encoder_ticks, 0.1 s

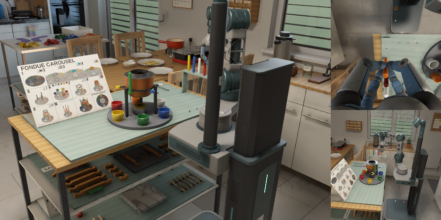R joints 73 -43 -5 102 1 83 -76, 372 -309 238, 0 0 -100, 70 71 0, 8, tips 0 -14 157, 13 0 157, 0 14 157, -14 0 157. Torso joints 588. Base. Camera -762 990 673, 70 -60 -39, -65 -76 1
2876,1556,1993,3207,2056,2991,1187,8,0,-14,157,13,0,157,0,14,157,-14,0,157,588,0,0,2048

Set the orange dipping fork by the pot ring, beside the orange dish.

2859,1576,1994,3125,2067,3072,1174,0,0,-1,150,-7,0,145,0,-6,146,4,0,147,588,0,0,2048
